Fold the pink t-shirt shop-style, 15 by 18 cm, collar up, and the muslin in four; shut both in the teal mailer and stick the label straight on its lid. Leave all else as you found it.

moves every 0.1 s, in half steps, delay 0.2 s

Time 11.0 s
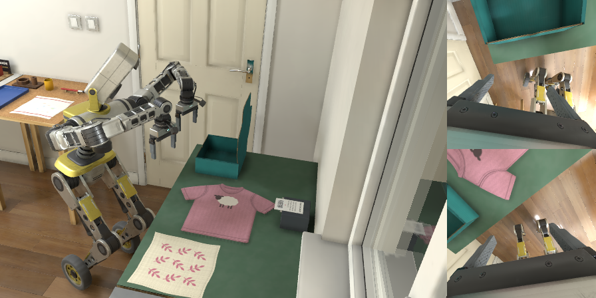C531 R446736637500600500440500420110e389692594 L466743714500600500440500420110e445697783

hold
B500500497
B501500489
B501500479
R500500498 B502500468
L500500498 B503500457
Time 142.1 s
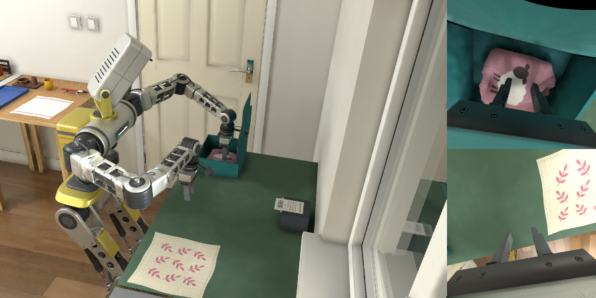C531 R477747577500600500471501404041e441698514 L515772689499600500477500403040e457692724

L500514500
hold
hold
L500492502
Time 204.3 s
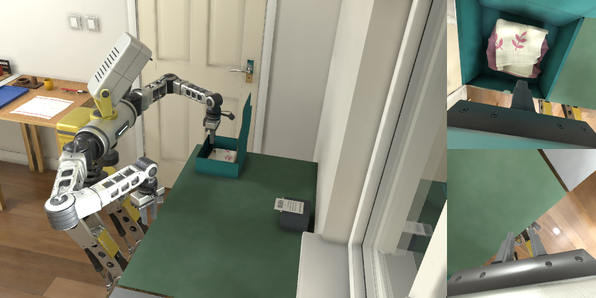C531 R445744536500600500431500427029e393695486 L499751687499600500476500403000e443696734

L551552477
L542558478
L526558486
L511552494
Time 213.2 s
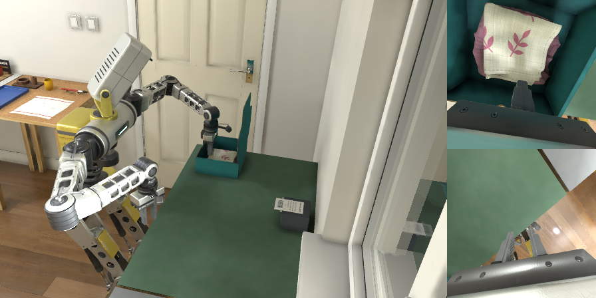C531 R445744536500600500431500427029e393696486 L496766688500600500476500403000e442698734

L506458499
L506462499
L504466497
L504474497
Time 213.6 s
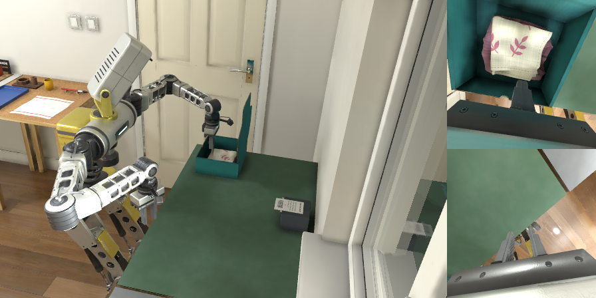C531 R445744536500600500431500427029e393696486 L497757688500600500476500403000e442697734

L504482499
hold
L500498500
hold
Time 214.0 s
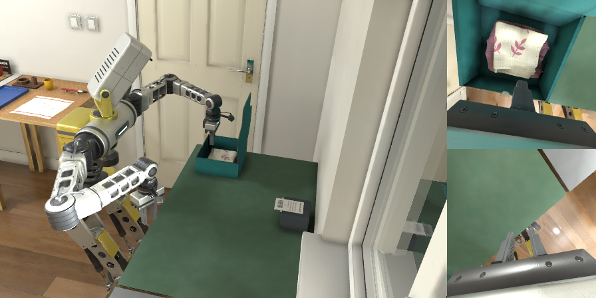C531 R445744536500600500431500427029e393696486 L498752688500600500476500403000e443696734

hold
L500500500500504500500
L500502500500510500510
L502504500500516498507
L502504500500522498500
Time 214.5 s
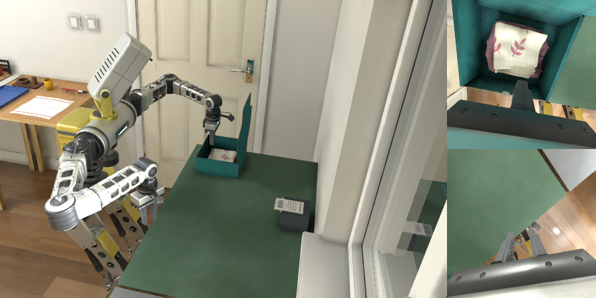C531 R445744536500600500431500427029e393696486 L498752688500600500474500403003e443696734

L500504498500528498500
L500506498500530498507
L502508498500530498500
L502508498500532500505
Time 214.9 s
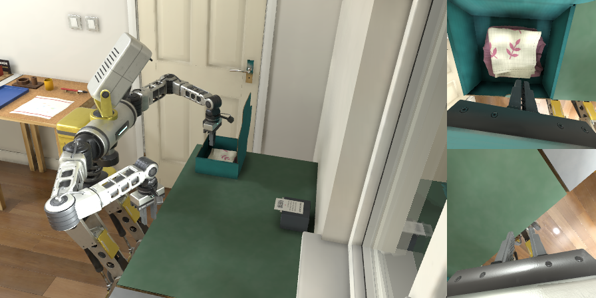C531 R445744536500600500431500427029e393696486 L498753687501600500458501409004e442697734

L501510496502532500500
L502510498502532498503
L500512498500532498500
L500512498500532498504
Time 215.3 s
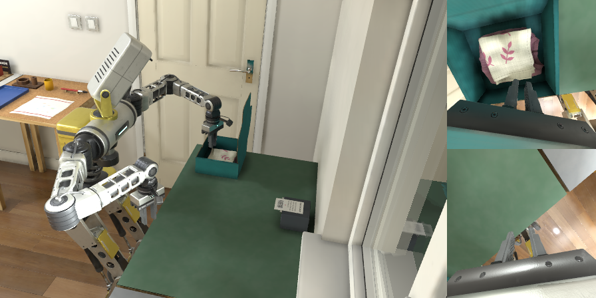C531 R445744536500600500431500427029e393696486 L498755687502600500438502422017e443697734

L502512498500532498500
L502512498500530498503
L500512498500530498500
L499512496502532498504
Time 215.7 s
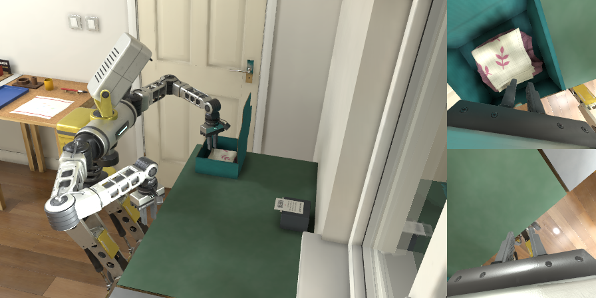C531 R445744536500600500431500427029e393696486 L498757686504600499421502439024e442697734

L500512498502532498500
L502514498500532498500
L500514498500532498500e504494501
L500514498502530500504
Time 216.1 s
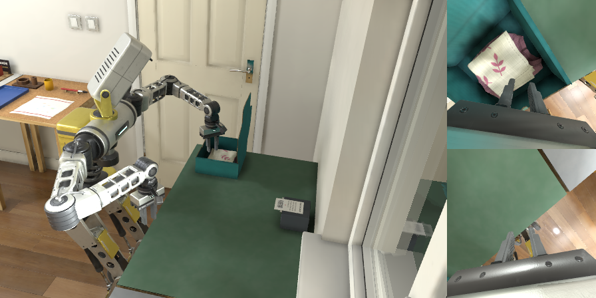C531 R445744536500600500431500427029e393696486 L498760686505600499409504459028e442698734

L501514496502530498500
L500518498502532498500
L500518498502532498500
L500518498502530498500
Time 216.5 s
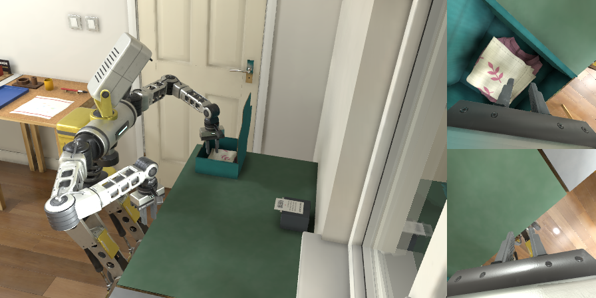C531 R445744536500600500431500427029e393696486 L499763685506600499402505482032e443697734

L502520498501530496500
L500522498501532496503
L500520498502528498500
L500516498500524498500
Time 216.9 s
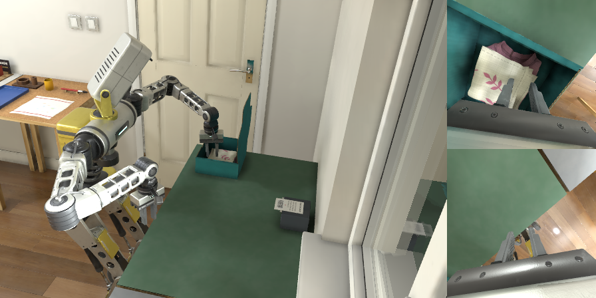C531 R445744536500600500431500427029e393696486 L499767685508600498400508505032e443698734

L500512500500518498500
L500510500502512500500
L500506500502506500500
L500502500500502500500
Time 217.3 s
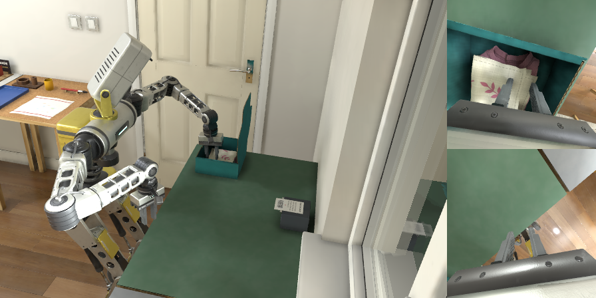C531 R445744536500600500431500427029e393696486 L499771684509600497403509521035e443699734

hold
hold
L502504500
L500510500
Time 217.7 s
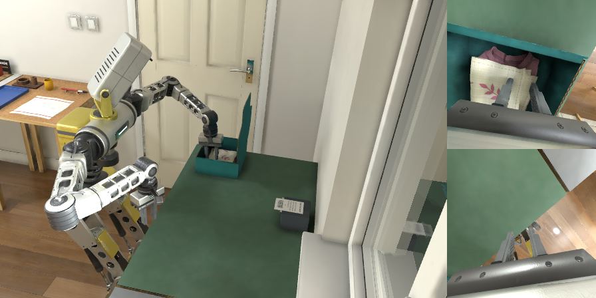C531 R445744536500600500431500427029e393696486 L499771684509600498403509523035e443699734

L500514500
L500514500
L500514500
L500512498
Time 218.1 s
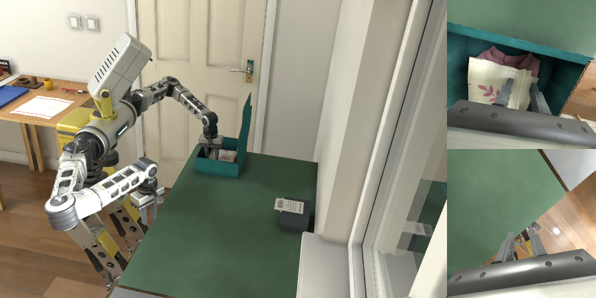C531 R445744536500600500431500427029e393696486 L499773684509600498403509523035e443699734

hold
L500502500
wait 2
L498502502502500500496
L496502503502502500490
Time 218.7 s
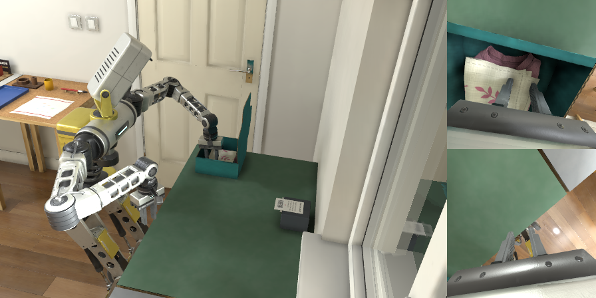C531 R445744536500600500431500427029e393696486 L499775684509600498403509523035e444700733

L496502503500502502496
L496502503500500502497
L496502503
L496500503500500500497
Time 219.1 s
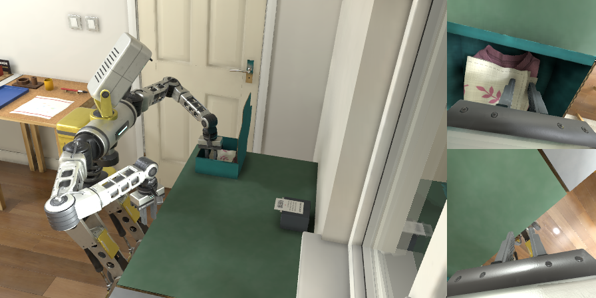C531 R445744536500600500431500427029e393696486 L498776685508600498403508524027e444700733

L496500503
L498502502
L498502502
hold
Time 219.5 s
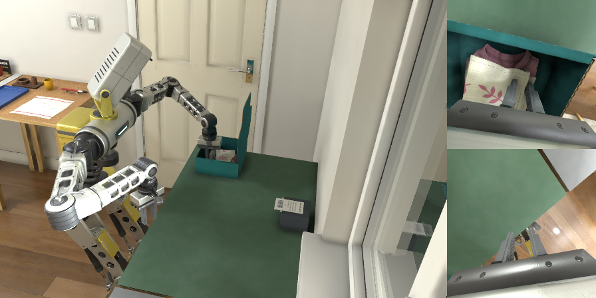C531 R445744536500600500431500427029e393696486 L497776685508600498403508524019e443700734

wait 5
L500490500
L500480500
L500470500
L500462500500498498500
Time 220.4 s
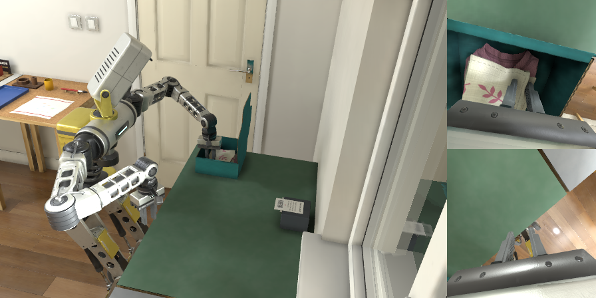C531 R445744536500600500431500427029e393696486 L497775686508600498403508524019e443700734

L500462500498488500500
L500466500498478502500
L500470502498470502500
L498472500498468502500
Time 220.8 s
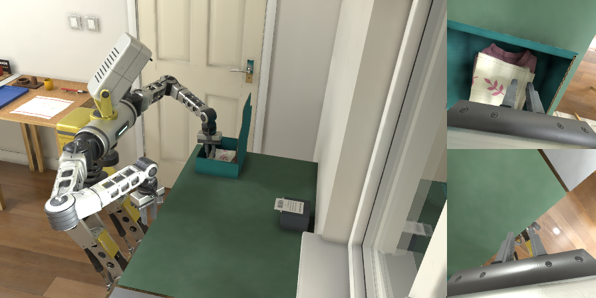C531 R445744536500600500431500427029e393696486 L497768686508600498402509520019e441698735

L498472502500468502500
L498474502500468502500
L498476500498466502500
L498478500498466502500
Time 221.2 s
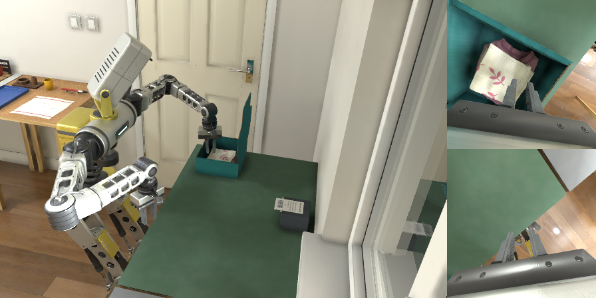C531 R445744536500600500431500427029e393696486 L497761686507600499400507498019e440698735

L498478500501468504500
L498478500499468504500
L496480501498468502500
L496484503500468502500
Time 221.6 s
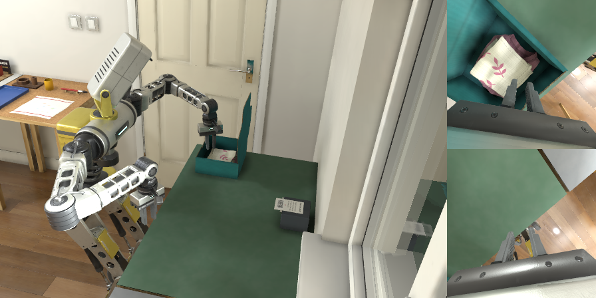C531 R445744536500600500431500427029e393696486 L496756686505600500404505473019e441697735

L496484501500468502500
L496486501498466502500
L496488501498466502500
L496490503498468502500
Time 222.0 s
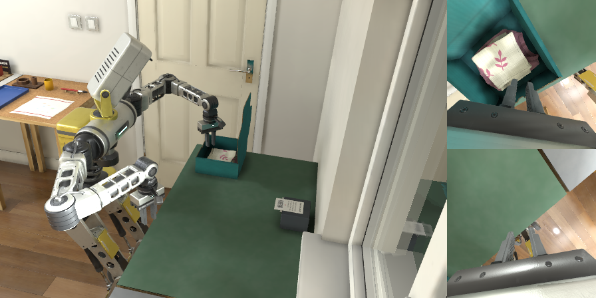C531 R445744536500600500431500427029e393696486 L496752686504600501413504451019e441697735

L496490501498468502500
L496492501500468502500
L496496501500470502500
L496498501498476502500
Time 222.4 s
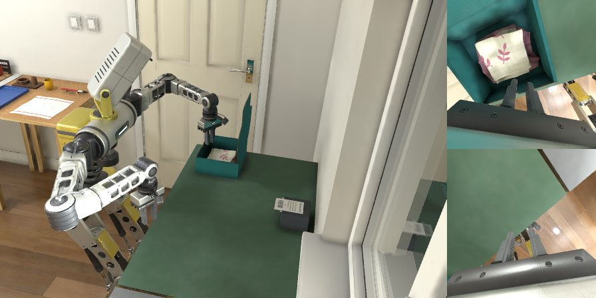C531 R445744536500600500431500427029e393696486 L495750687502600500428501431019e440696735

L496498503498482502500
L498500500500486502500
hold
L500500500
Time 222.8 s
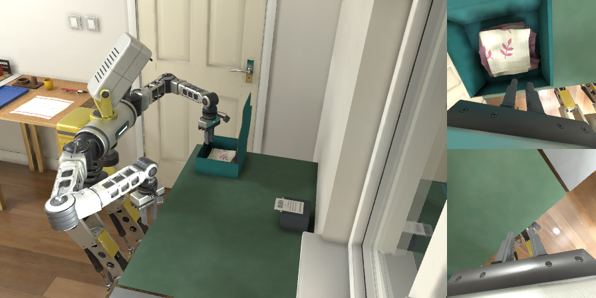C531 R445744536500600500431500427029e393696486 L494749687500600500442500418019e440696735

hold
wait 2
B500500503
B500500508
B499500514
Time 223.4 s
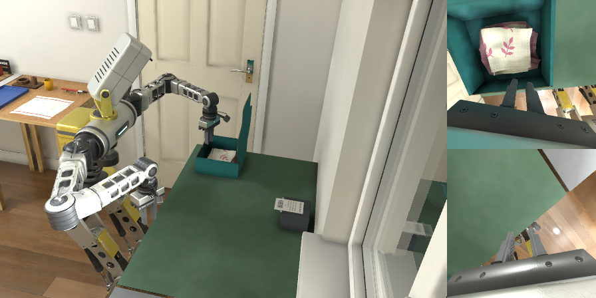C531 R445744536500600500431500427029e393696486 L494749687500600500445500417019e440696735

B499500520
R500500502 B499500526
B499500531
B498500536
